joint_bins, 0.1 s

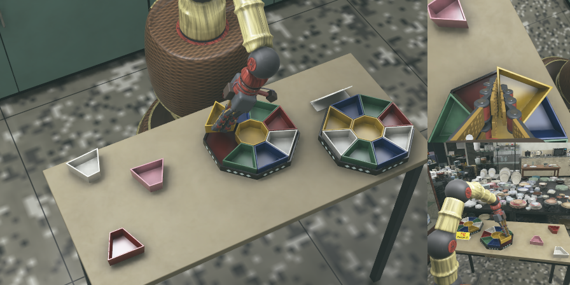R joints 17 9 27 87 -24 67 113, 513 -252 882, -24 -32 -92, -87 49 6, 3. Torso joints 17. Camera 1572 -971 2439, -51 34 -79, 56 83 -1

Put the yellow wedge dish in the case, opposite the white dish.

129 129 128 128 129 129 128 0 128
